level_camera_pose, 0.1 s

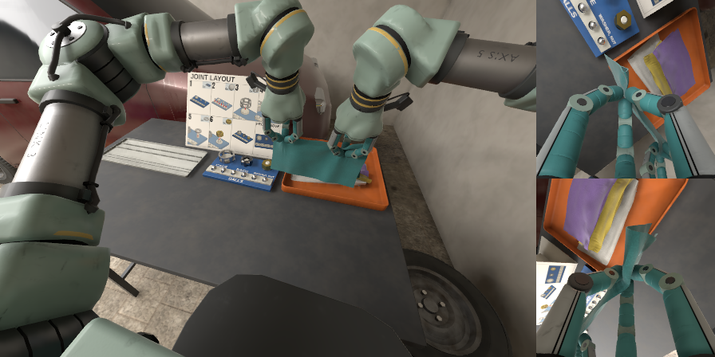R 188 271 404, 10 93 37, -24 38 -89, 5, tips 0 -9 147, 9 7 147, -9 7 147. L 41 255 444, 9 93 36, 24 -38 90, 4, tips 0 8 147, 9 -6 148, -9 -6 147. Base. Head 18 42. Camera 484, 0 67 74, 100 0 0
R547568351510593537476538411005t500500500i500500500m500500500 L510564361509593536524462590004t500500500i500500500m500500500 B500500500 E500500

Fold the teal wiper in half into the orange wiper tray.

R557568356511590542477544413000t500504498i499498499m501497499 L520564366511590542523457587000t500496498i499502499m501501500
